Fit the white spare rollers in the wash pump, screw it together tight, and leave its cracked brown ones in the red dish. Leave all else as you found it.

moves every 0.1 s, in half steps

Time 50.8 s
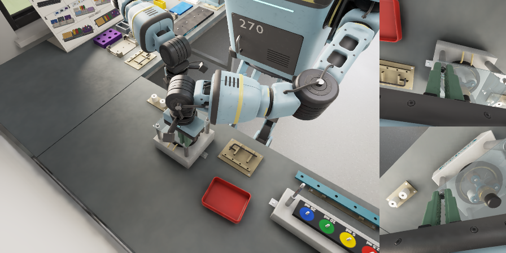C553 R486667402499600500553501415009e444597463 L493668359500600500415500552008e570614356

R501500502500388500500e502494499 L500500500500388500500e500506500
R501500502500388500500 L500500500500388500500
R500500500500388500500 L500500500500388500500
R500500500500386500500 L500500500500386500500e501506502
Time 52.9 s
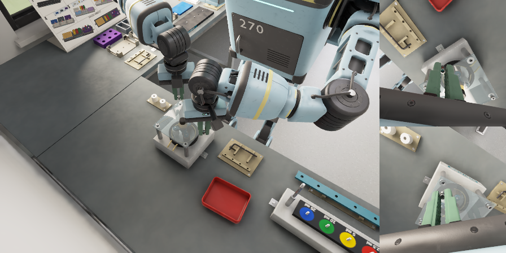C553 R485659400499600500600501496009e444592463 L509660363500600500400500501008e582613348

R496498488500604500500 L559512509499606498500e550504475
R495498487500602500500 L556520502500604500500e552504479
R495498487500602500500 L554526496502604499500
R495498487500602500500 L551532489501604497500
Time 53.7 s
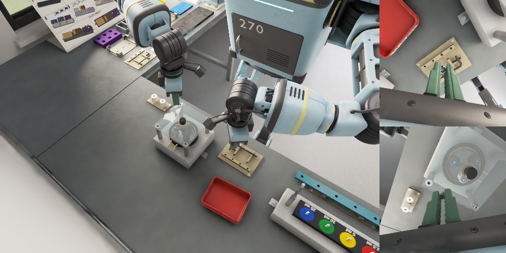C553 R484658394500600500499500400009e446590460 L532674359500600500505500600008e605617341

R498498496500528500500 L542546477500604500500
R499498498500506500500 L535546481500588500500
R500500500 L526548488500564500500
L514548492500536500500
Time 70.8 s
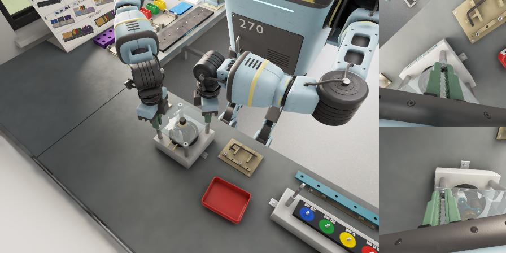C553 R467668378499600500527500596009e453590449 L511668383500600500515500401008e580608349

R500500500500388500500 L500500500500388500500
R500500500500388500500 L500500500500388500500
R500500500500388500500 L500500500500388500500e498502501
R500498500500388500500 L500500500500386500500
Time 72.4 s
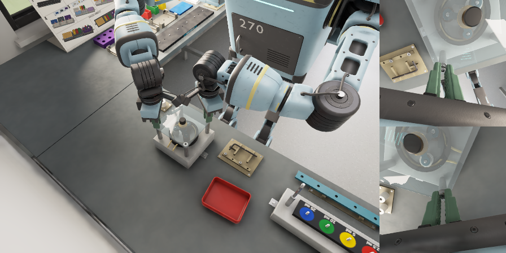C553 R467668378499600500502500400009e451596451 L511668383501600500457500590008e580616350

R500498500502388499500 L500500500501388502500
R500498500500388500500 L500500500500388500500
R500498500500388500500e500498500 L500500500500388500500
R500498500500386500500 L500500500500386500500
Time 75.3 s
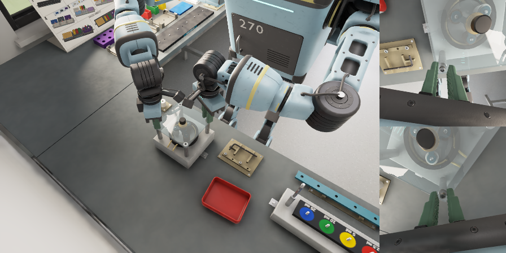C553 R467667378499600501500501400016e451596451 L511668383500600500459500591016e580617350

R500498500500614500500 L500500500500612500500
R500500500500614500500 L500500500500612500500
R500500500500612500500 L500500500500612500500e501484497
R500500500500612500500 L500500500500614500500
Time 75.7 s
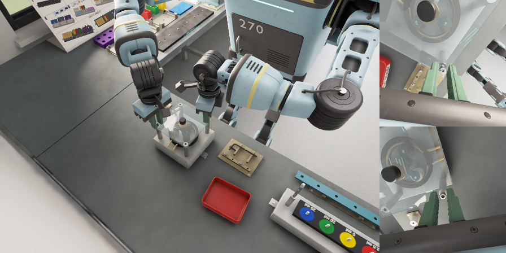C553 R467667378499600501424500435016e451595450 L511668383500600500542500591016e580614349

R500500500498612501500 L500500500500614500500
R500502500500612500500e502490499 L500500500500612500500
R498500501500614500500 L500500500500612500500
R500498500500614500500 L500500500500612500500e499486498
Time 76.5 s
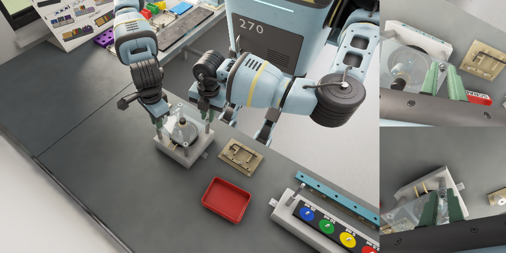C553 R467667378499600500446499584016e451593450 L511668383501600500584500445016e580610349

R500500500500612500500 L500500500501612502500
R500500500501614502500 L499500498498612501500
R502500499500612500500 L500500500500612500500
R499498498498612501500 L500500500500614500500e500490500
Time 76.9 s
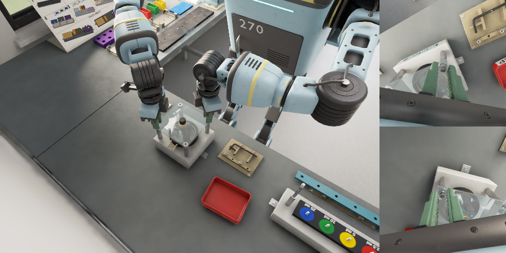C553 R467667378499600500529500596016e452590449 L511668383500600500513500401016e580608349

R500500500500598500484 L500500500500598500484
R501500502500556500500 L500500500500556500500
hold
hold
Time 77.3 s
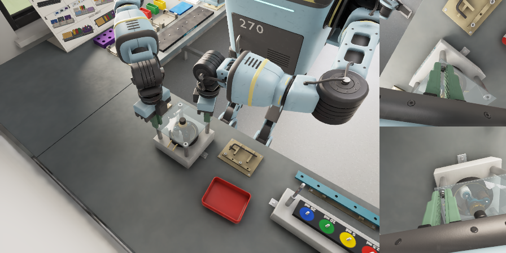C553 R467667378499600500560501580009e452589449 L511668383500600500477500403009e580607349

R500502500500486500500 L500500500500484500500
R500502500500442500500 L500500500500442500500
R500502500502404499500 L500500500500404500500
R500502500502390499500 L500500500500390500500e500502500
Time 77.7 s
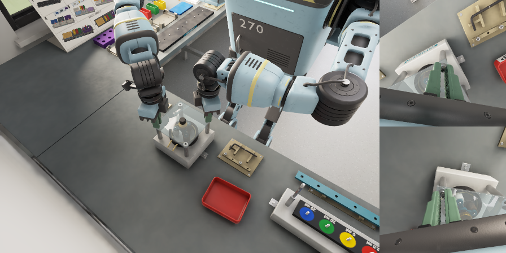C553 R467667378499600500515500599009e452590449 L511668382500600500528500404008e580608349

R500502500500386500500 L500500500500388500500
R500502500500386500500e498504501 L500500500500388500500
R500502500500386500500 L500500500500388500500
R500502500500386500500 L500500500500388500500e500506500
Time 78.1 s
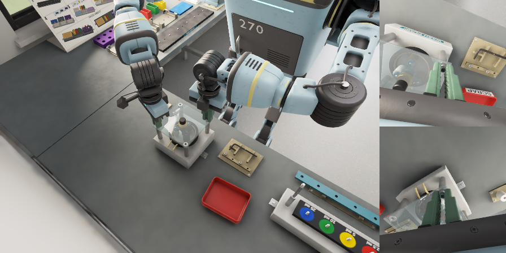C553 R467667378499600500435499576009e452592450 L511668382500600500591500458008e580610349

R500500500500386500500 L500500500500388500500
R500500500500386500500 L500500500500388500500
R500500500500388500500 L500500500500388500500e501506502
R500500500500388500500 L500500500500388500500
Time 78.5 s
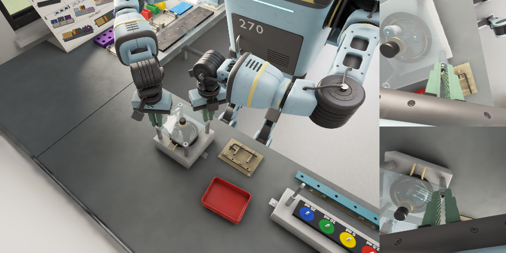C553 R467667378499600500400499500009e451594450 L511668382501600500591500541008e580611349

R500500500500388500500 L498500501500386500500
R500500500500386500500e500502500 L498500501500386500500
R502500499500388500500 L500500500501388502500
R502500499500388500500 L500500500501388502500e502508499
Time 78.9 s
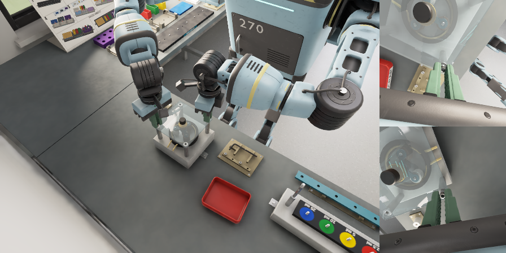C553 R467667378499600500435499424009e451595451 L511668383500600500528500596008e581614349

R502500499502388499500 L500500500500388500500
R500500500502386499500 L498500501500388500500
R500500500500386500500e500502500 L498500501500386500500
R500500500500388500500 L500500500500388500500
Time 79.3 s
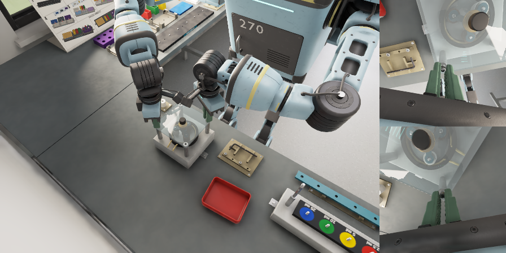C553 R467667378499600500515501401009e451596451 L511668383500600500446500584008e580616350

R502500499500388500500 L500500500500388500500e501510502
R500500500500388500500 L500500500500388500500
R500500500502388499500 L500500500500386500500
R501500502502388499500e500500500 L500500500500388500500e502514504
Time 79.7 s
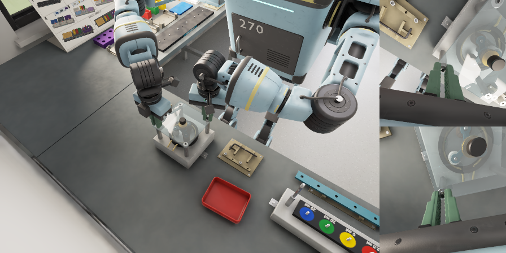C553 R467667378499600501584501446009e450598451 L511668383501600500401501514008e581620350

R501500502500388500500 L500500500500388500500
R501500502500394500500 L500500500500394500500
R501500502500434500500 L500500500500434500500
hold
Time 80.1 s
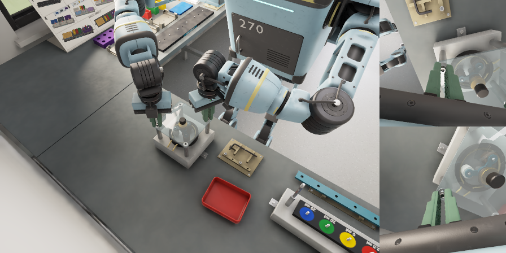C553 R467667378499600500600501504009e450598451 L511668383500600500411500455008e581623351

hold
R500500500500500500500 L500500500500500500500
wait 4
R501502502
hold
hold
R500502500502500499510 L500500500500500500510
R500502500502500499507 L500500500500500500508
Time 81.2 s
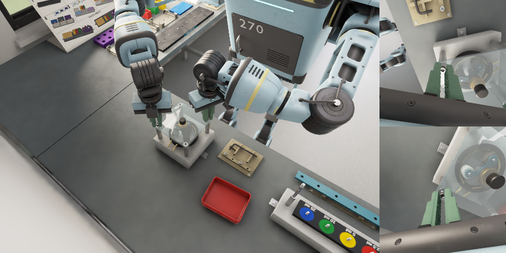C553 R467667378499600500600501505014e450598451 L511668383500600500411500455012e581623351

R500502500
hold
R500500500499526503500 L500500500500526500500
R498500501499572503500 L500500500500570500500e500484496
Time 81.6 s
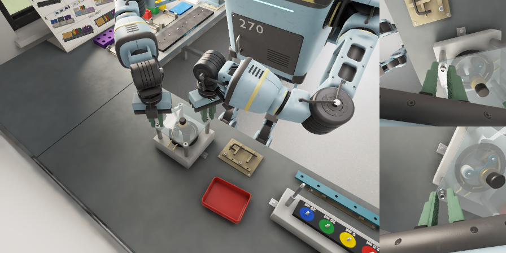C553 R467667378498600501600502497016e450598451 L511668383500600500407500462016e581623351

R500500500500602500500 L500500500500602500500
R500500500499610498500e500492500 L500500500500612500500
R500500500499612498500 L500502500500612500500
R500498500500612500500 L500500500500612500500e500482496
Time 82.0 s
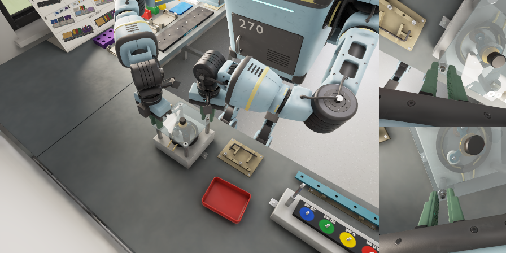C553 R467667378499600501566501425016e451597451 L511668383500600500409500541016e581619350

R500500500500612500500 L500498500500612500500
R500500500500612500500 L500500500500612500500
R500502500500614500500 L500502500500612500500
R500500500500614500500e502490499 L500500500500614500500e498482496
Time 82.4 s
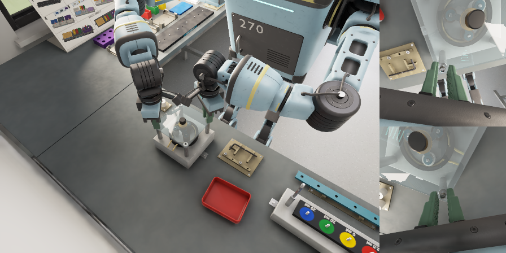C553 R467667378499600501487501401016e451597451 L511668383500600500471500596016e581616350

R500500500500612500500 L500500500500614500500
R500498500498612501500 L500500500500612500500
R500500500500612500500 L500500500500612500500
R500500500500612500500 L500500500500612500500e499486498
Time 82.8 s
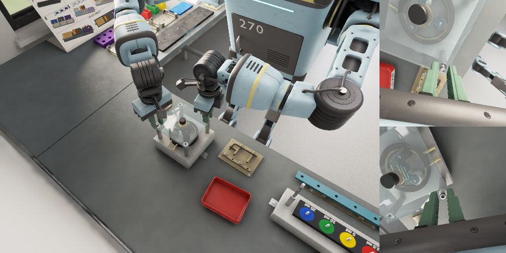C553 R467667378499600500416500445016e451595450 L511668383500600500554500584016e580613349

R500502500500612500500 L500500500500612500500
R500500500500614500500 L500500500500612500500
R500500500500612500500e502490499 L500500500500612500500
R499500498498612501500 L500500500500614500500
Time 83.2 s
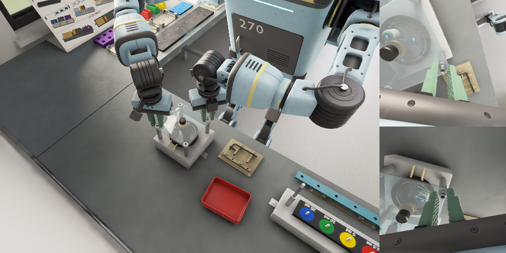C553 R467667378499600500404499527016e451594450 L511668383501600500599499515016e580611349

R500500500500612500500 L500500500500612500500e499486498
R500500500500612500500 L500500500500612500500
R500500500500612500500 L500500500500612500500
R500500500500614500500e504486495 L500500500501612502500
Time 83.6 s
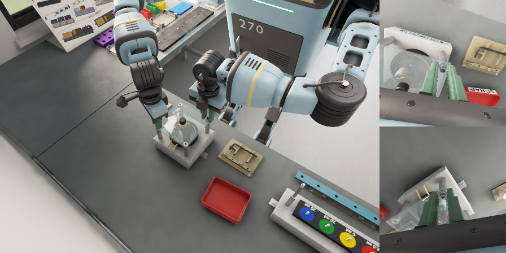C553 R467667378499600500457500590016e451593450 L511668383501600500576499435016e580609349

R500500500500614500500 L500500500501614502500
R500498500500612500500 L500500500500614500500e500488500
R502500499500612500500 L500500500500612500500
R500500500500594500484 L500500500500594500484
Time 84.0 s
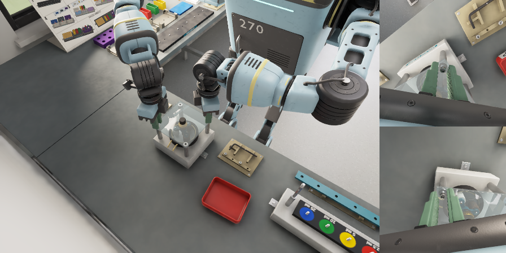C553 R467667378499600500541501591016e452590449 L511668383500600500500500400016e580607349

R501502502500550500500 L500502500500550500500
R500500500500516500500
hold
R500498500500482500500 L498500501500482500500
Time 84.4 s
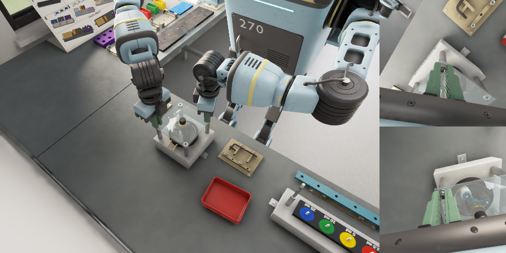C553 R467668378499600500561501579009e452589449 L511668383501600500478500402009e580608349

R500498500500436500500 L498498501500440500500
R500498500500402500500 L498498501500402500500e502500499
R500498500500390500500 L500498500500388500500
R500498500500388500500 L500500500498386501500
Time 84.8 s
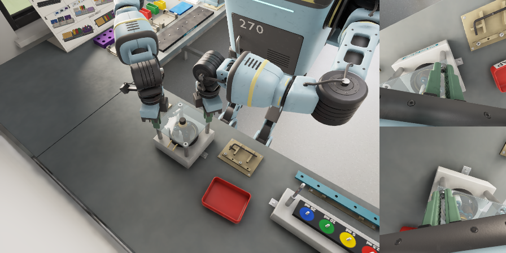C553 R467668378499600500502500600009e452591450 L511668383501600500539500408009e580608349

R500498500500386500500 L500500500498386501500
R500498500500386500500e500502500 L500498500500388500500e500504500
R500498500500388500500 L500498500500388500500
R500498500501388502500 L500498500500388500500
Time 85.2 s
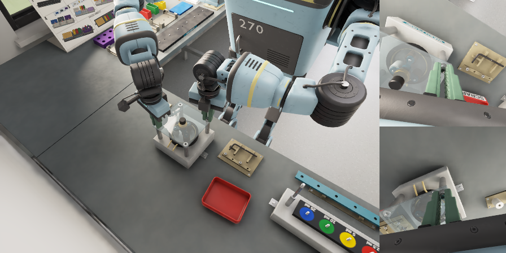C553 R467668378499600500425499566009e451593450 L511668383500600500595500470009e580610349

R500498500501388502500 L500498500500388500500e500506500
R500498500500388500500 L500498500500386500500
R500498500500388500500 L500498500500386500500
R500498500500386500500e500502500 L500498500500386500500e501506502
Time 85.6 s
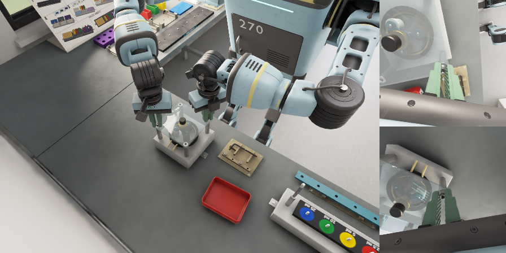C553 R467667378499600500401499487009e451595450 L511668383501600500585499553009e580612349

R500498500502388499500 L500498500500388500500
R500498500502388499500 L500498500500388500500
R500498500500388500500 L500498500500388500500
R500498500500386500500 L500498500500388500500e500506500
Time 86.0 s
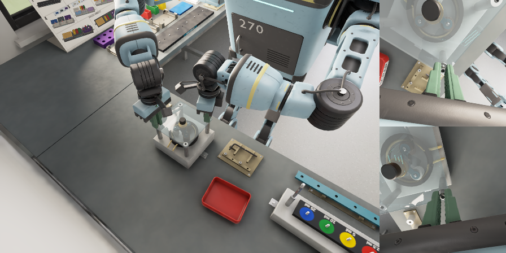C553 R467667378499600500445500417009e451596451 L511668383500600500516500599009e580615349

R500498500500386500500e500500500 L500498500500388500500
R500498500500388500500 L500498500500388500500
R500498500500388500500 L500498500500386500500
R500498500500388500500 L500498500500386500500
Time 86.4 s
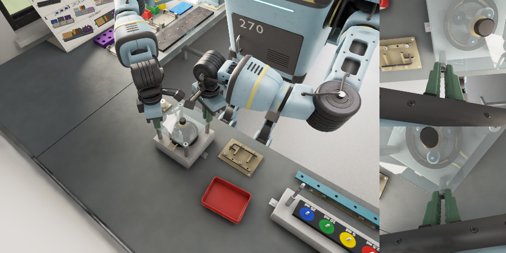C553 R467667378499600500527501404009e451597451 L511668383500600500436500576009e581617350

R500498500500388500500 L500498500500388500500
R500498500500386500500e502498499 L500498500500388500500e499510503
R500498500500388500500 L500498500500388500500
R500498500501388502500 L500498500500386500500
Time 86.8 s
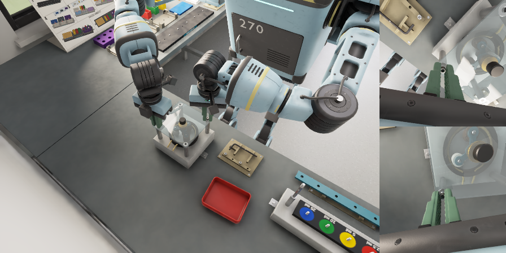C553 R467667378499600500591501458009e450597451 L511668383500600500400500501009e581620351

R500498500501398502500 L500498500500398500500e499512503
R500498500500440500500 L500498500500440500500
R500498500500480500500
hold
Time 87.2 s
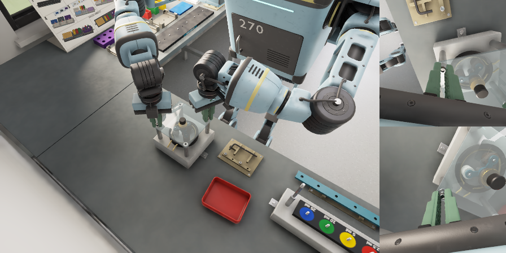C553 R467667378499600500600501505009e450598451 L511668383500600500411500455009e581622351

hold
hold
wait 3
R500496500500500500510 L500498500500500500510
R500496500500500500507 L500498500500500500507
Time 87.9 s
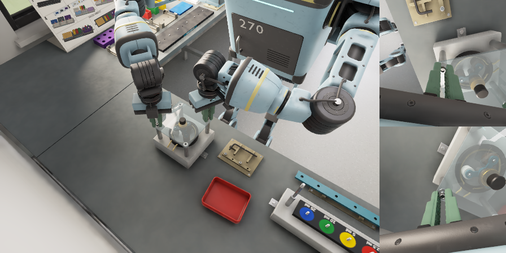C553 R467667378499600500600501505017e450598451 L511668383500600500411500455009e581622351

hold
L501500502
R500502500500512500500 L501500502500510500500
R500502500500552500500 L500500500500552500500
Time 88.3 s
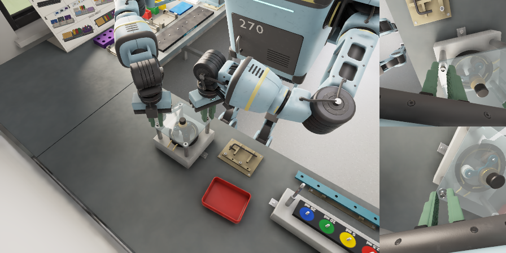C553 R467667378499600500600501501016e450598451 L511668383500600500409500458016e581622351

R500500500500592500500 L500500500500592500500
R500500500500610500500e502490499 L500500500500610500500
R500500500500612500500 L500500500500612500500
R500498500500612500500 L500500500500612500500e500480496
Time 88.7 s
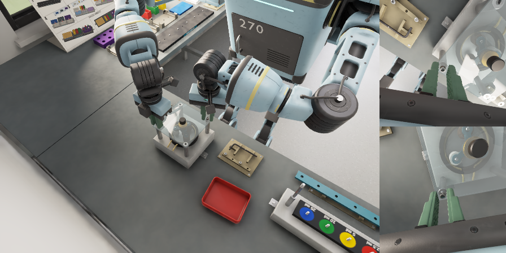C553 R467667378499600501573501432016e451597451 L511668383500600500405500532016e581619350

R500500500500614500500 L500500500500614500500
R500498500500612500500 L500498500500612500500
R500500500500612500500 L500500500500612500500
R500500500498612501500 L500500500500612500500e498482496
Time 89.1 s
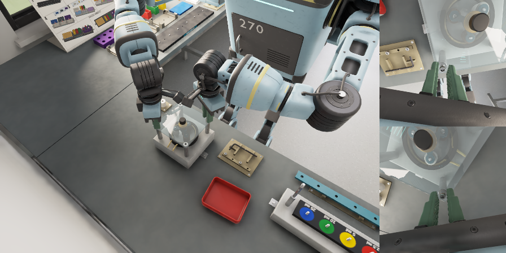C553 R467667378499600501496501400016e451597450 L511668383500600500463500593016e581616350

R500500500498614501500e500490500 L500500500500612500500
R498500501500614500500 L500498500500614500500
R500498500500612500500 L500500500500614500500
R500500500500612500500 L500500500500612500500
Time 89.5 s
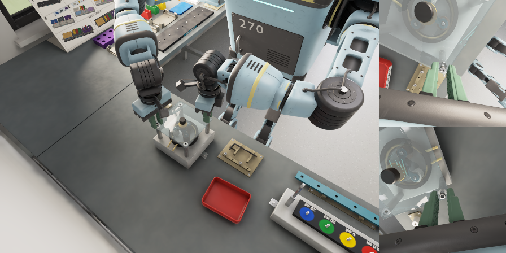C553 R467667378499600501422500438016e451595450 L511668383500600500546499589016e580613349

R500500500498612501500e502490499 L500500500498612501500e499486498
R500500500498612501500 L500500500498612501500
R500500500500612500500 L500500500500612500500
R500500500500614500500 L500500500500612500500
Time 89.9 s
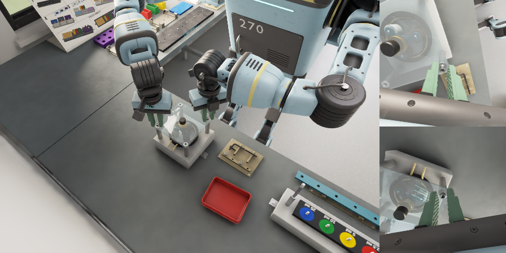C553 R467667378499600500402499519016e451594450 L512668383500600500597500523016e580611349

R500500500500612500500 L500500500500612500500e499488498
R500500500500612500500e502490499 L500500500500612500500
R500500500500612500500 L500500500500612500500
R500498500498612501500 L498498501500612500500
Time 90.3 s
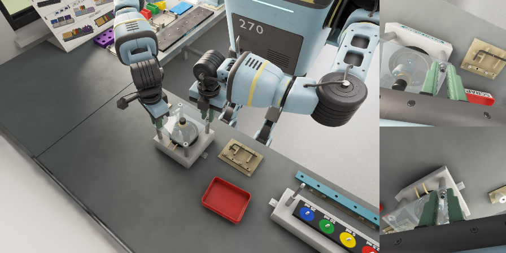C553 R467667378499600501450499587016e452592450 L511668383500600500581500442016e580609349

R500500500498612501500 L500500500500614500500
R500500500500612500500e505486497 L500500500500614500500e500490500
R500500500500612500500 L500500500500612500500
R500500500500608500484 L500500500500606500484
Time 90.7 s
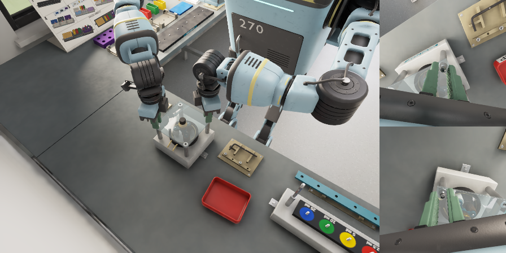C553 R467667378498600500533500595016e452590449 L511668383500600500509500400016e580607349

R500502500500570500500 L500502500500570500500
R500500500500526500500
hold
R500498500500494500500 L500500500501494502500
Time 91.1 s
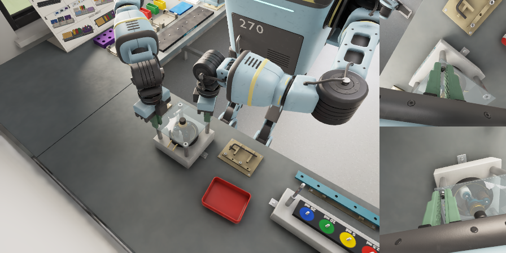C553 R467667378499600501561500580009e452589449 L511668383501600500478500402009e580607349

R500498500500456500500 L500500500501458502500e502496499
R500498500500412500500 L500500500500414500500
R500498500500392500500 L500500500500392500500
R500498500500390500500 L500500500500388500500
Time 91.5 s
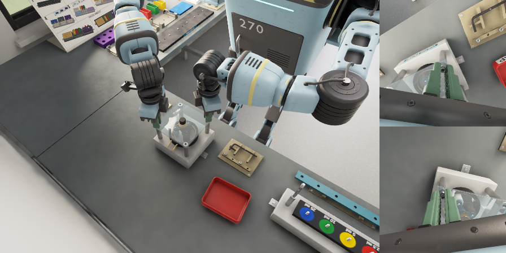C553 R467667378499600500510500600009e452591450 L511668383500600500532500405009e580608349

R500498500500388500500 L500500500500388500500e498504501
R500498500500386500500 L500500500500388500500
R500498500500388500500e498504501 L500500500500388500500
R500498500502388499500 L500500500500386500500
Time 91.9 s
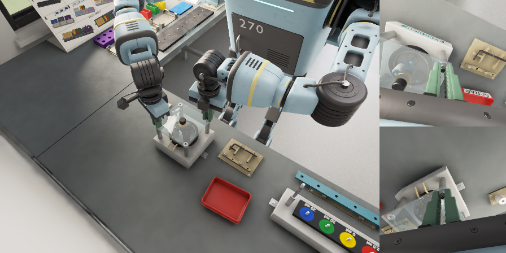C553 R467667378499600500431499573009e451593450 L511668383500600500592500462009e580609349

R500498500500388500500 L500500500500386500500e500504500
R500498500500388500500 L500500500500388500500
R500498500500386500500e500502500 L500500500500388500500
R500498500500386500500 L500500500500388500500
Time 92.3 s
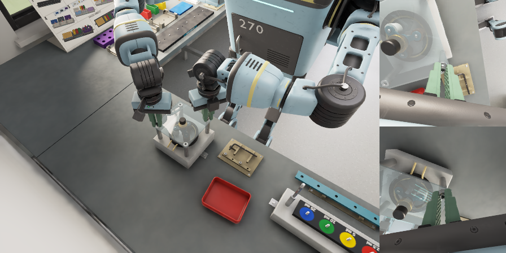C553 R467667378499600500400499495009e451594450 L511668383500600500589500545009e580611349

R500498500500388500500 L500500500500386500500
R500498500500388500500 L500500500501386502500e500508500
R500500500500388500500 L500500500501388502500
R500498500500388500500e500500500 L500500500500388500500
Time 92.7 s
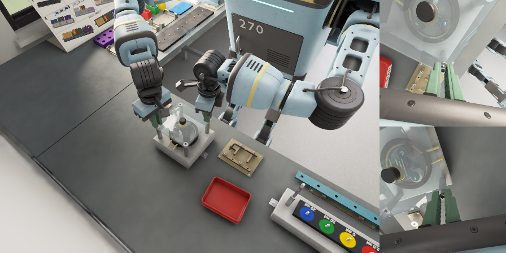C553 R467667378499600500438500422009e451596451 L511668383500600500524500597009e580613349

R500498500500386500500 L500500500500388500500
R500500500500388500500 L500500500500388500500
R500500500500388500500 L500500500500388500500e501510502
R500500500500388500500 L500500500500388500500
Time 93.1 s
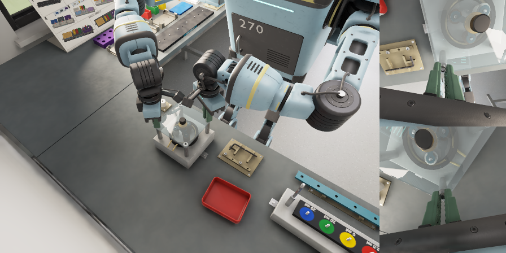C553 R467667378499600500519501402009e451597451 L511668383500600500443500582009e580616350

R500500500500388500500 L500500500500388500500
R500500500501388502500e500500500 L500500500501388502500
R500500500501388502500 L500500500501388502500e501512502
R500500500500388500500 L500500500500388500500
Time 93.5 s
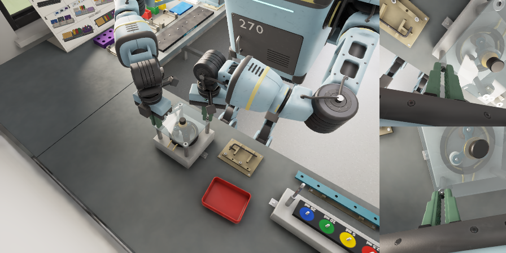C553 R467667378498600500587502450009e451597451 L511668383500600500401500510009e581619350

R500500500500388500500 L500500500500388500500
R500498500500420500500 L500498500500420500500
R500496500500466500500 L500496500500468500500
R500494500 L500496500500494500500
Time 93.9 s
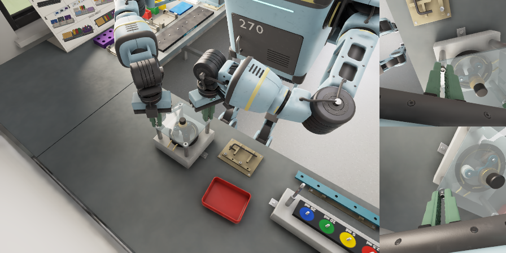C553 R467667378499600500600501505009e450598451 L511667382500600500411500455009e581622351

hold
hold
hold
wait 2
R500502500
